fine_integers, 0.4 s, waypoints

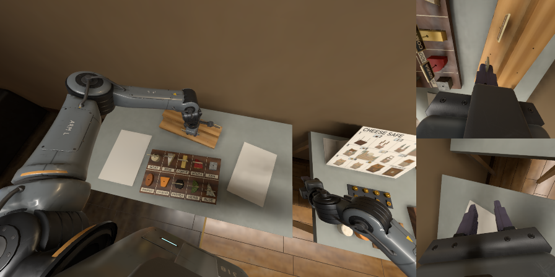R 408 -374 215, 49 -17 -86, -77 -54 -34, 36. L 479 208 132, 0 0 -100, 99 10 0, 3. Base. Head 22 69. Camera 212 21 864, 34 13 -93, 37 -93 0
40845,-37365,21464,-25433,14584,-8016,3629,47910,20773,13174,-21056,-23297,-71,294,0,0,0,3778,12001

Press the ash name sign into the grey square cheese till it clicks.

40835,-37362,21460,-25431,14583,-8019,3541,38143,7743,12271,-19715,-24436,-9,0,-14,4,3,3776,12001
